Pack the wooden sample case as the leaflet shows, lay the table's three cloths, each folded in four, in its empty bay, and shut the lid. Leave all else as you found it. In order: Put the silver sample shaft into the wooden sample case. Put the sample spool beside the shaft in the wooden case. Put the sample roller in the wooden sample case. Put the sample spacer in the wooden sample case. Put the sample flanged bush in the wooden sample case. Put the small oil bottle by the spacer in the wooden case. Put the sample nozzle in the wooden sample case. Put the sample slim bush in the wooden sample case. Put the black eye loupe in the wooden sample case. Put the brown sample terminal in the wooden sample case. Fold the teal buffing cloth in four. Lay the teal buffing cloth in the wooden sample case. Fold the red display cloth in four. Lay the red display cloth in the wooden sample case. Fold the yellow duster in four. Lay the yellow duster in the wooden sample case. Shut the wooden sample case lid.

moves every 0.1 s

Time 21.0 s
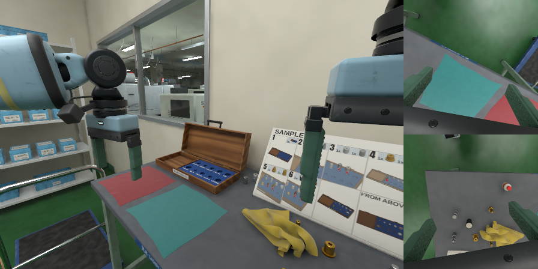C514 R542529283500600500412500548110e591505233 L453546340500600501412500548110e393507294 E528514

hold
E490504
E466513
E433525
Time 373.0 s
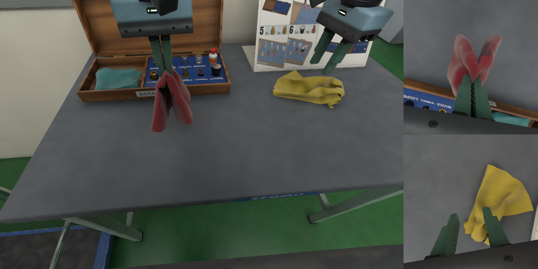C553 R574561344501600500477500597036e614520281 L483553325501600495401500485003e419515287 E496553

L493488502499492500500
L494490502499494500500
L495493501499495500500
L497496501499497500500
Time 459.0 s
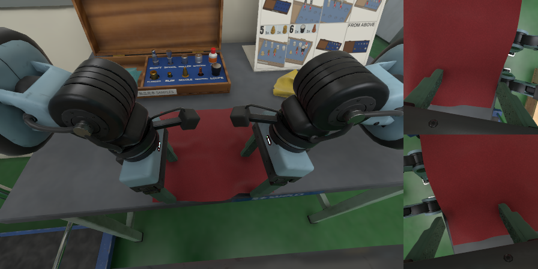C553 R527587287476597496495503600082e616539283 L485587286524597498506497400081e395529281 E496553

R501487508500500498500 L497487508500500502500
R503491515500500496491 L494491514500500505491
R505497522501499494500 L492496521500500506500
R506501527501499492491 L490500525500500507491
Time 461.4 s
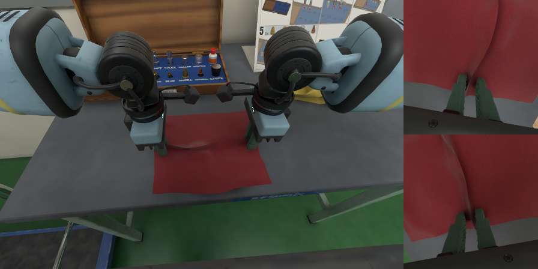C553 R531590308495600499494501600015e608538290 L477590305505600500506500400015e401528284 E496553

R500505500499500500492 L500505498499500500492
R500505500499500500492 L500505498498500499492
hold
L499505499499500500495
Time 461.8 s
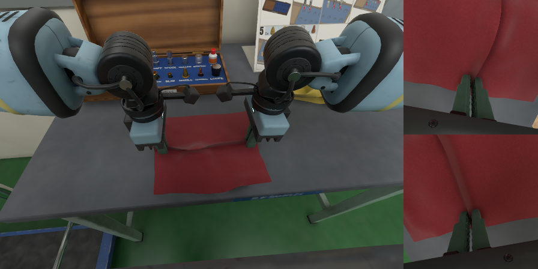C553 R531590308495600499494501600006e608538290 L477590305505600499506499400005e401528284 E496553

hold
L500505499
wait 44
R500502500500500500500 L500502500
R500498501501500501500 L500498501500500500500
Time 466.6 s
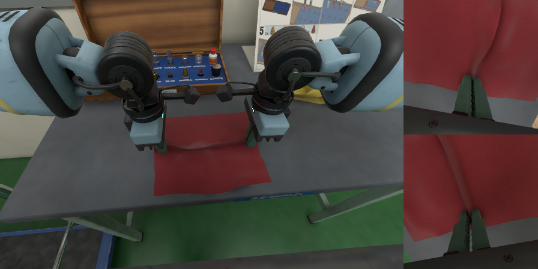C553 R531590308495600499494501600006e608538290 L477590305505600500506499400002e401528284 E496553

R500492502501500501495 L499492502501500500500
R500485503502500500500 L499486503502500500500
R499479504503500500500e500485499 L500480504502500500500
R499476506503500501500 L500477506503500500500
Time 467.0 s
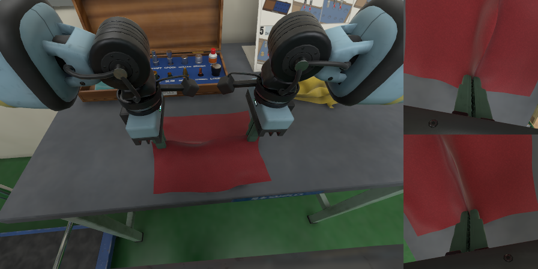C553 R531586309495600501494498600002e608534289 L477586306505600501506501400002e401525283 E496553

R500475507503500501500 L500475508504500500500
R500476509504500500500 L499476509504500500500
R499477512504500500500 L499477512504501500500e502486497
R498479514504500500500 L499479514504501500500
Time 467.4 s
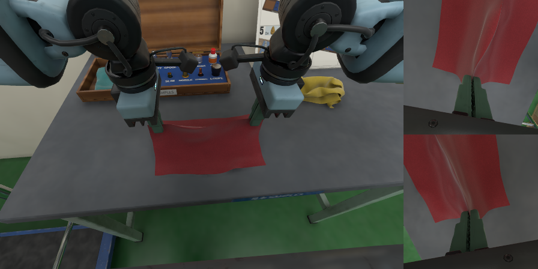C553 R531574313494600507494492600002e607529289 L477574310505600507506507400002e401520282 E496553

R498481516505500500500 L499481517505500500500
R498482519507500500500 L499483519506500501500
R499485522507500501500 L498485522507500501500
R499487523507500501500 L499487523507500500500
